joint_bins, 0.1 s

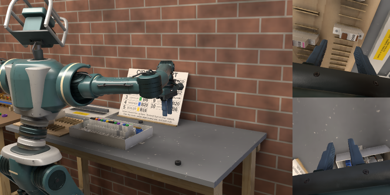R joints 118 83 -112 109 -85 94 -65, 381 -427 144, 0 0 -100, -100 0 0, 30. L joints 101 76 -100 127 -88 89 -40, 349 307 112, 0 0 -100, 100 0 0, 58. Torso joints 406. Base. Camera -883 -1242 569, 78 58 -23, 59 -81 -3

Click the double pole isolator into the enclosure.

128 128 128 128 128 128 128 69 127 140 130 121 126 130 109 135 128 128 128 128
